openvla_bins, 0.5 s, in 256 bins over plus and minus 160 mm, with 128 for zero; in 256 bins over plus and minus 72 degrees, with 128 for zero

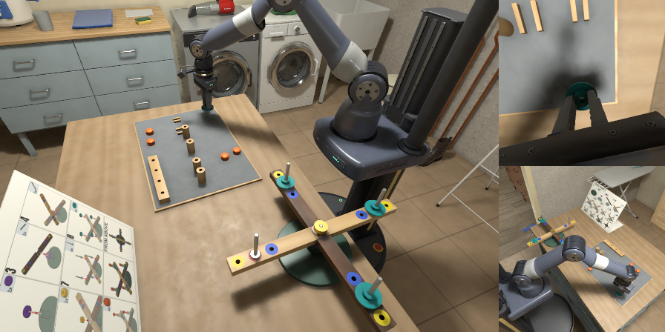R -169 -249 1114, -2 73 68, -56 -57 60, 22. Base. Camera 636, 2 -74 -67

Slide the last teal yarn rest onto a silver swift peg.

151 161 44 128 111 112 0 128 128 128
